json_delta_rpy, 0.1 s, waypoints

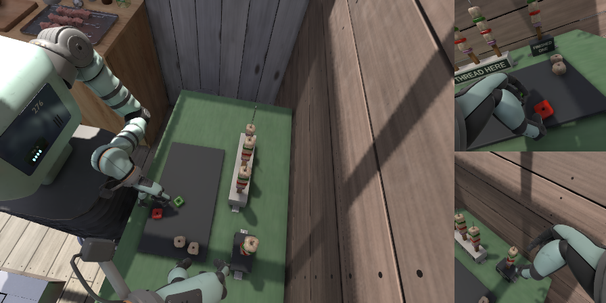R 545 -211 373, -8 41 -91, 98 18 0, 19, tips 13 17 104, 13 62 105, 5 36 62. L 345 -63 46, 11 -44 -89, -97 -24 0, 26, tips 13 -13 90, 13 -66 91, 5 -36 63. Base. Camera 566 -229 751, -4 51 -86, 98 17 6

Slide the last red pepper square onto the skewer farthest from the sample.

{"right": {"position": {"x": 0.2, "y": -0.3, "z": -0.2}, "rotation": {"roll": -0.1, "pitch": 0.0, "yaw": -0.2}, "thumb": {"thumb_x": 0.1, "thumb_y": -0.2, "thumb_z": 0.0}, "index": {"index_x": 0.0, "index_y": -0.4, "index_z": 0.0}, "middle": {"middle_x": 0.0, "middle_y": 0.0, "middle_z": -0.6}}, "left": {"position": {"x": 3.7, "y": -13.0, "z": -16.5}, "rotation": {"roll": 0.1, "pitch": 0.0, "yaw": -0.4}, "thumb": {"thumb_x": 0.0, "thumb_y": -1.0, "thumb_z": 0.0}, "index": {"index_x": -0.1, "index_y": 1.5, "index_z": 0.0}, "middle": {"middle_x": -0.5, "middle_y": 0.0, "middle_z": -0.2}}, "base": {"forward": 0.0, "left": -0.1, "turn_left": 0.0}}
